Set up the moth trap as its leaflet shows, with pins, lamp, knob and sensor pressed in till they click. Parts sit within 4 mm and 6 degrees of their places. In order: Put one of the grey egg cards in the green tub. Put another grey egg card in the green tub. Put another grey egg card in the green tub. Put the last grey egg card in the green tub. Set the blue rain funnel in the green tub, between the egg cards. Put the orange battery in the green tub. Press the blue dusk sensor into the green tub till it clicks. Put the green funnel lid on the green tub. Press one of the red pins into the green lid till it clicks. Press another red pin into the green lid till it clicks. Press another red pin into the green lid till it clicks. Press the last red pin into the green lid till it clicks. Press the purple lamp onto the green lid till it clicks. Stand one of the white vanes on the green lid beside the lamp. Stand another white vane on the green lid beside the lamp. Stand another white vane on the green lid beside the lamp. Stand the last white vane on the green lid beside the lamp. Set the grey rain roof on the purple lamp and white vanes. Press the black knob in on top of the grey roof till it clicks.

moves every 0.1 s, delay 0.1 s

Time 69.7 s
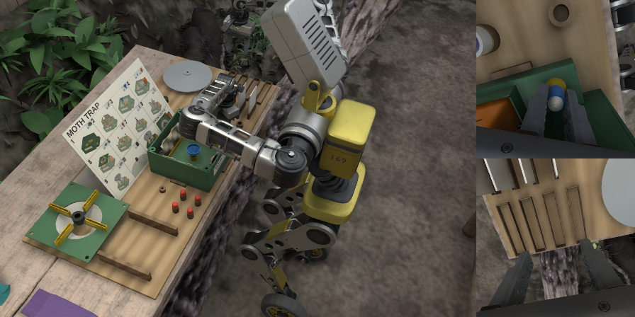C549 R508769614500600500408500538055e580722616 L497806544500600500561500421019e476732477

L500505500
L500499500
L500497500
hold
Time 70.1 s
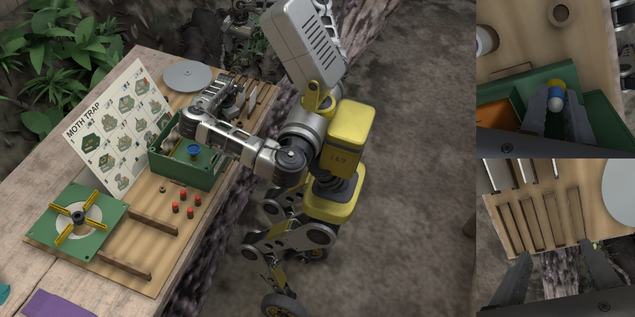C549 R508770615500600500408500538055e580723617 L497806544500600500561500421018e476732477

hold
hold
hold
L500500500
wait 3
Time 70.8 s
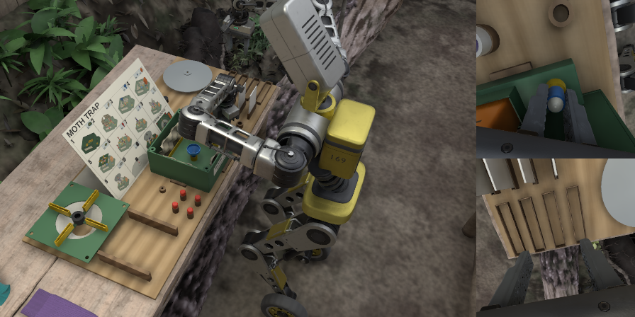C549 R508770615500600500408500538055e580722616 L497806544500600500561500421018e476732477

L500500500500500500511
hold
hold
hold
L500494500
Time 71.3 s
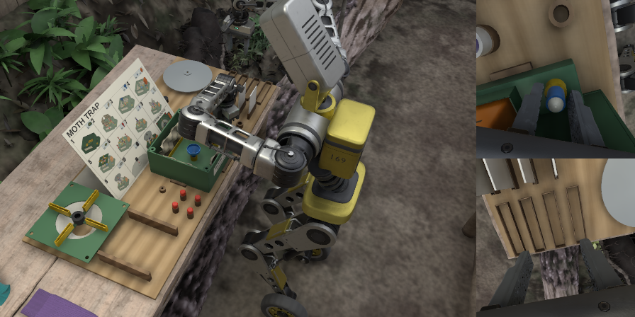C549 R508770615500600500408500538055e580722616 L497806544500600500561500421029e476732477

L500479500
L500464499
L499455498
L496455496
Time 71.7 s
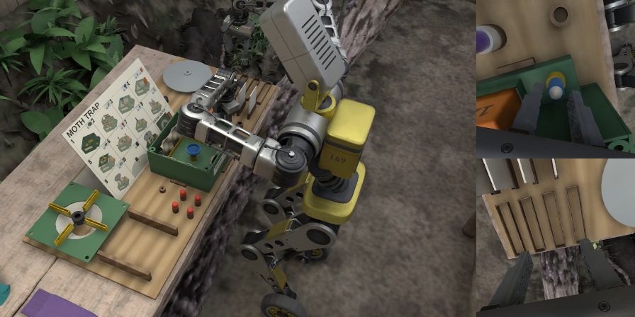C549 R508770615500600500408500538055e580722616 L497795543500600500561500421029e476725475

L491464491
L483477484499501501500
L472490474499502502500
L465499465499502502500
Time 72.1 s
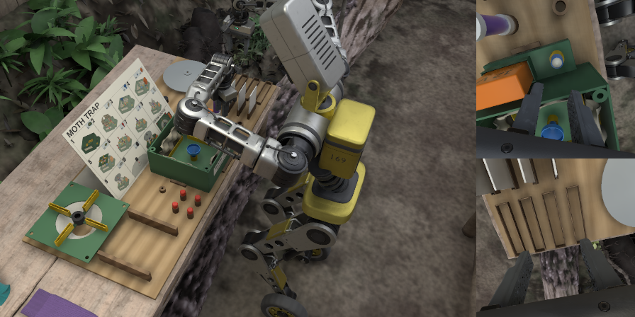C549 R508770615500600500408500538055e580722616 L491782538499600500560501420029e473719467

L462502462498503502500
L461502462498503503506
L461502462498503503500
L461503461498503503506
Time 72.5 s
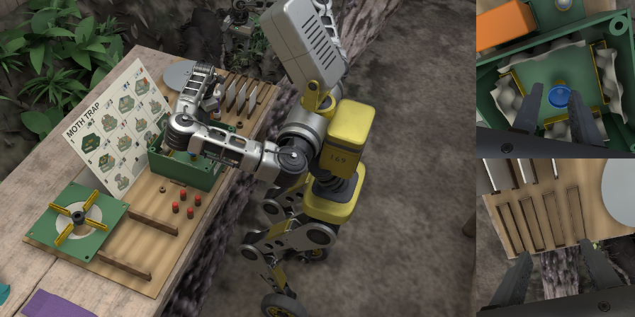C549 R508770615500600500408500538055e580722616 L474782523495600498557501418035e469720450

L461502461498503503500e499500465
L460502462498503503505e501500466
L460502462498502503500e502502469
L461502462498502503506e503503471
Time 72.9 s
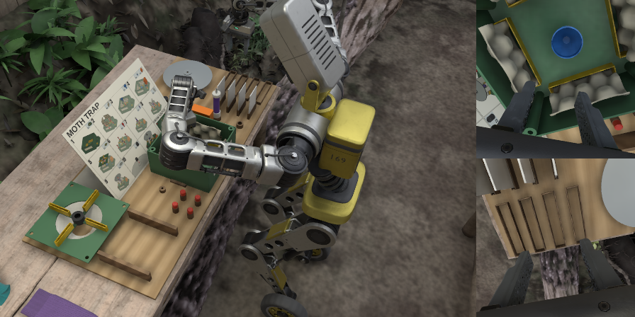C549 R508770615500600500408500538055e580722616 L456783506491600496553502415046e468721435

L461501461498503503500e504502473
L461501462499503503505e505503474
L461502462499503503500e505504477
L460503461498503503500e504504482
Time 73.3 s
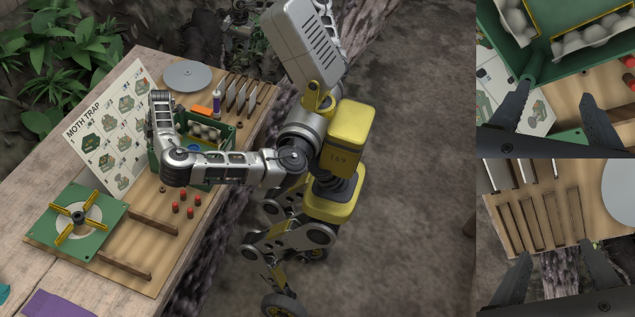C549 R508770615500600500408500538055e580722616 L439784490487599495549502413057e470722424

L460503462498503503500
L461503462498502503500
L461503461498502503500
L461504462498503503500
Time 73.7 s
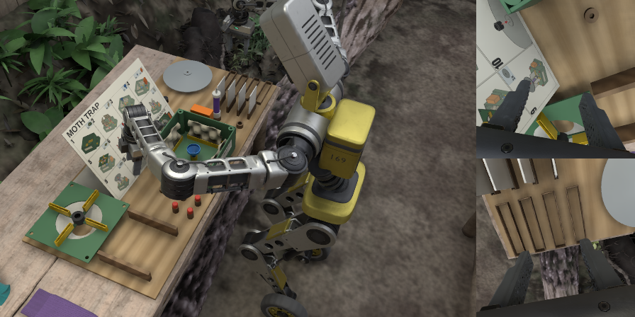C549 R508770615500600500408500538055e580722616 L421785474483598493545502411057e471725418

L461505462498503503500
L461506462498503503500
L461507462498503503500
L462509463498502503500
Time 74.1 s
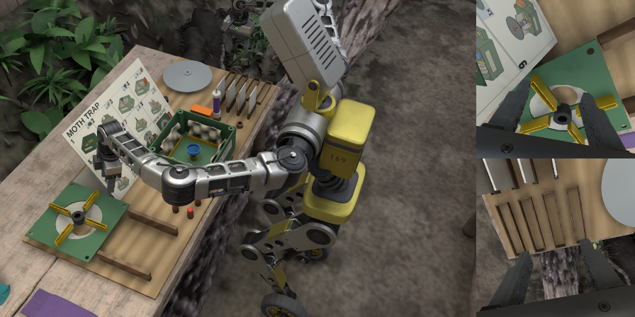C549 R508770615500600500408500538055e580722617 L403788457479597491541501409057e471728417

L463511464498502503500
L467514468498502503500
L476517478
L485516488499501501500
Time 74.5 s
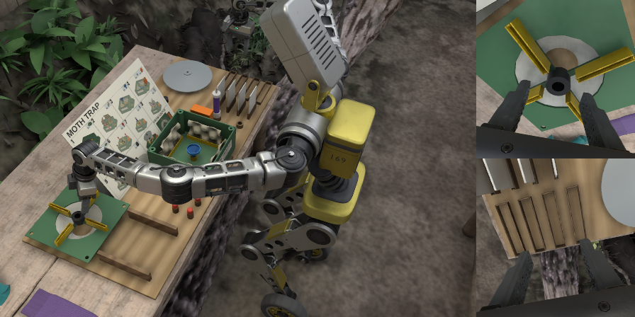C549 R508770615500600500408500538055e580722616 L388793442475596490539500408057e468734424

L493508496
L498502500
hold
L500500501
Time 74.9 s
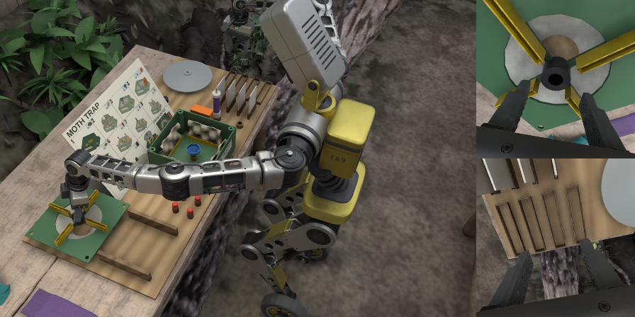C549 R508770615500600500408500538055e580722616 L385796440475596489538500407057e468736427

L500504501
L500512501
L500520502
L501522502
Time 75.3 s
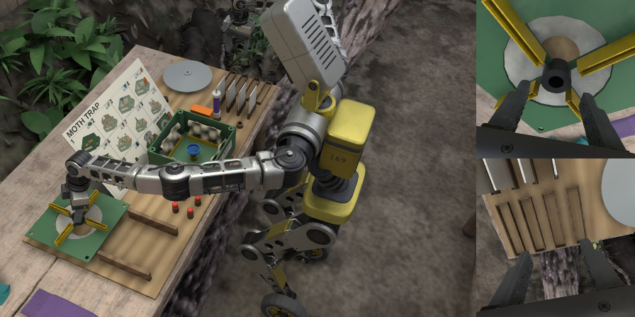C549 R508770615500600500408500538055e580722616 L385800441474596489538500407057e468738428

L500517501
L500508500
hold
hold
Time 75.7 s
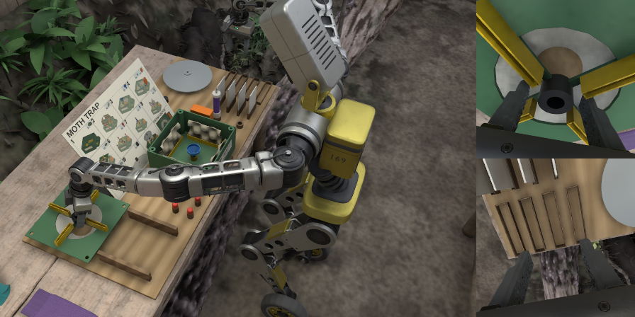C549 R508770615500600500408500538055e580722616 L385806441474596489538500407057e468740428

hold
L500500500500500500460
L500500500500500500460
L500500500500500500460
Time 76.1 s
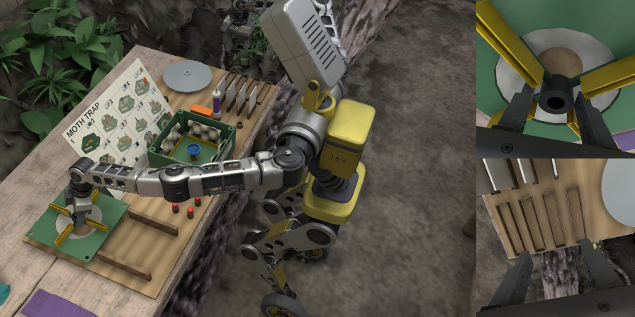C549 R508770615500600500408500538055e580722616 L385805441474596489538500407036e468740428

L500500500500500500490
L500494500500500500490
L500480500500500500490
L500463500
L500450500
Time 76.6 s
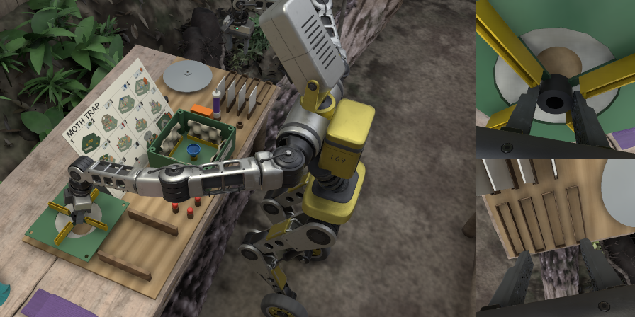C549 R508770615500600500408500538055e580722616 L385800441475596489538500407036e468736427

L500445500
L500444500
L501445499
L503445499
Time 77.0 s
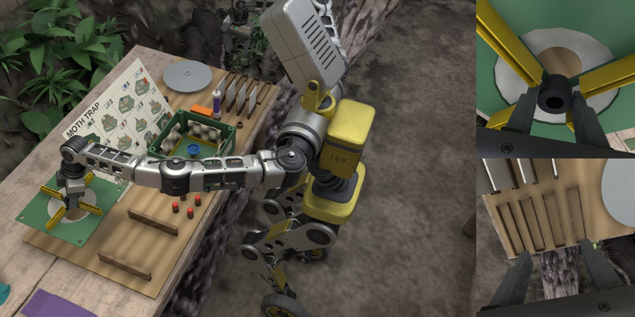C549 R508770615500600500408500538055e580722616 L385777441475596489538500407036e468726427

L506445498
L509446497
L514448496
L522452496
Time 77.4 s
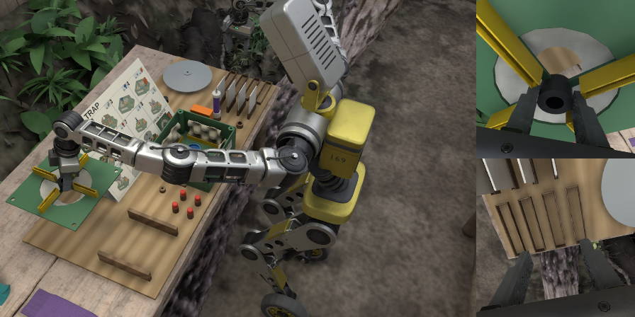C549 R508770615500600500408500538055e580722616 L388754440475596489538500407036e471715427

L530459496e517478471
L538471499
L544485505
L547500513
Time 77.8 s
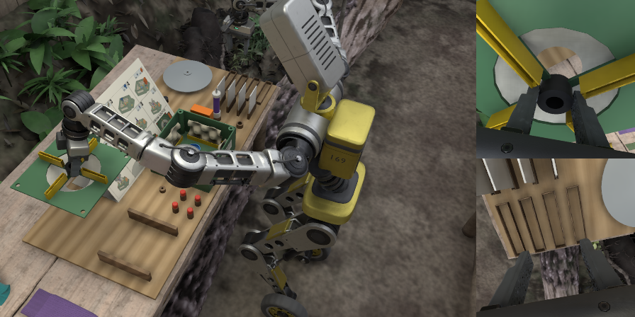C549 R508770615500600500408500538055e580723616 L402738438474596489538500408036e478709411

L547510521
L545516527
L542519531
L539520535
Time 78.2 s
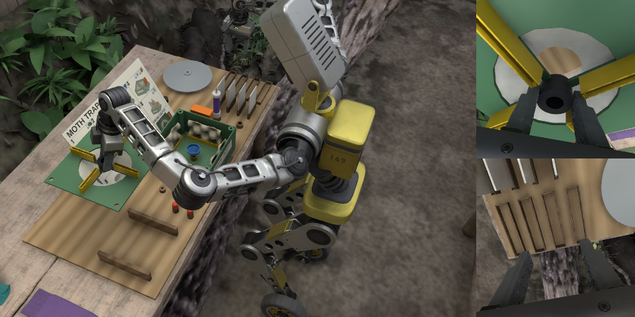C549 R508770615500600500408500538055e580723616 L422743447474596489538500408036e483712401

L536520538e498499503
L534520540e495497508
L533520541e492497514
L531521542e490496519
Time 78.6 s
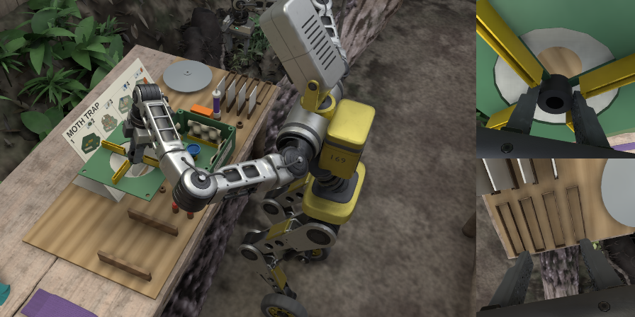C549 R508770615500600500408500538055e580722616 L438751463474596489538500408036e481711405

L529521542e488496524
L528520543e486496528
L527520544e486496532
L526521544e487497536
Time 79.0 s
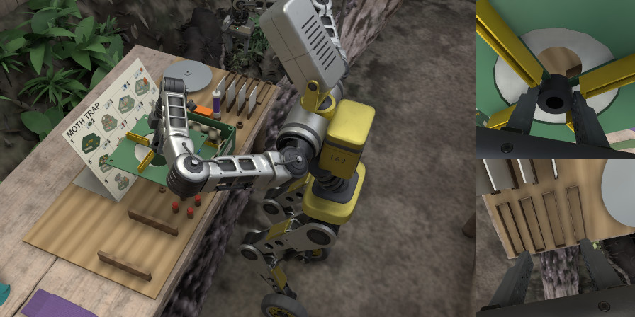C549 R508770615500600500408500538055e580722616 L451761481474596489538500408036e475709417

L525522543e488499539
L523521543e489501542
L522522543e491504544
L521525543e493508545
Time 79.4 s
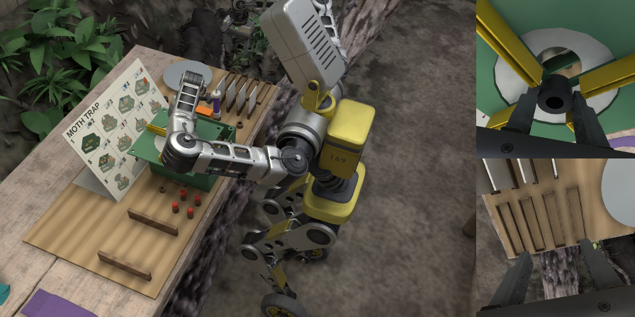C549 R508770615500600500408500538055e580722616 L462770499474596489538500408036e471710436

L519525539e496508542
L514523528e498508531
L508518517e499507519
L503509507
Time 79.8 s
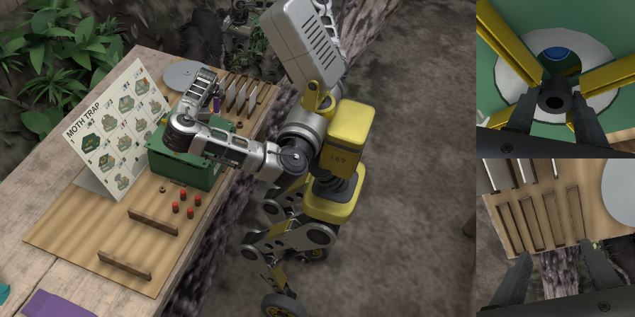C549 R508770615500600500408500538055e580722616 L470781514474596489538500408036e471714451

hold
hold
L500499500
hold
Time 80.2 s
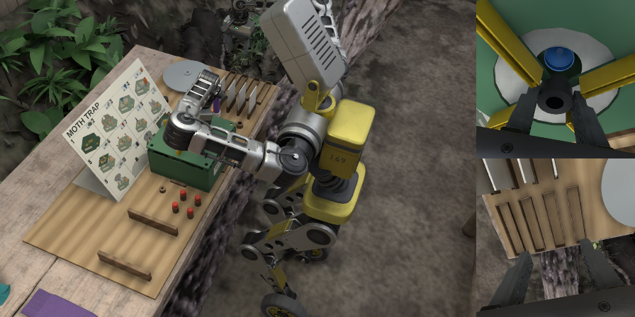C549 R508770615500600500408500538055e580722616 L470783515474596489538500407036e470714451

L500503500
L500508500
L500509500
L500506500
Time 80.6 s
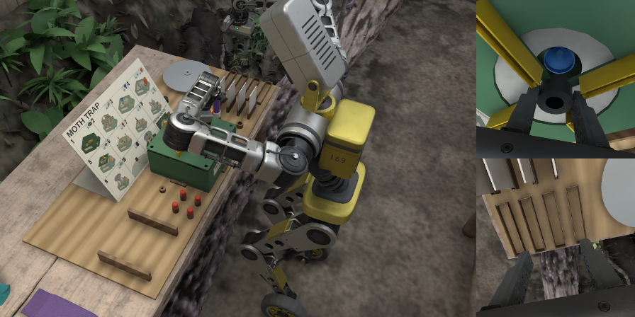C549 R508770615500600500408500538055e580722616 L470786515474596489538500407036e470716452

L500502500
L500500500
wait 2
L500501500500500500514
hold
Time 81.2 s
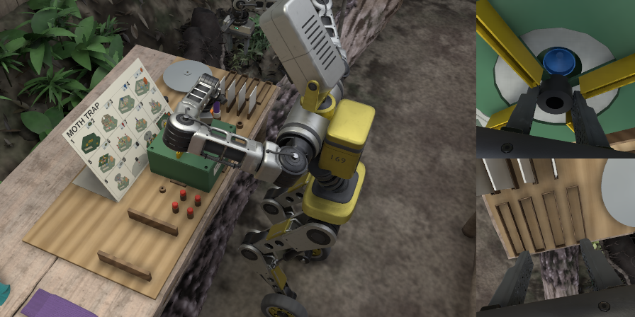C549 R508770615500600500408500538055e580722616 L470787515474596489538500407037e470716452

hold
hold
L500495500
L500483500
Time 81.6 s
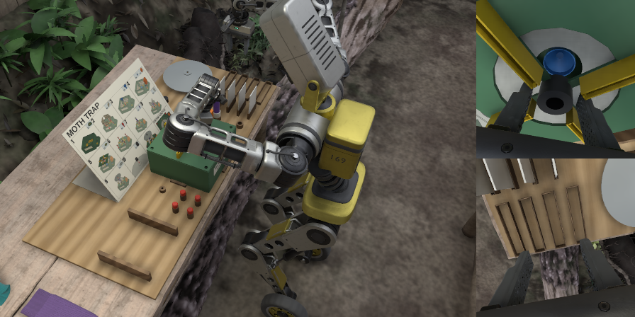C549 R508770615500600500408500538055e580722616 L470786515474596489538500407050e470716452

L499475494501499500500
L498481478502495498500
L496490464504491496500
L496494460506487494500
